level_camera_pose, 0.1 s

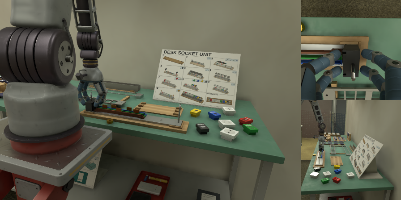R -236 269 795, 0 100 0, -97 0 26, 37, tips 18 -26 147, 18 28 146, -18 26 146, -18 -27 146. Base. Camera 322, 1 30 95, 100 -4 0
R441567449500600500403500526037t500500500i500500500m500500500r500500500 B500500500

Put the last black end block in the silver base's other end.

R441567449500600500403500526040t500498500m500503500r500498500
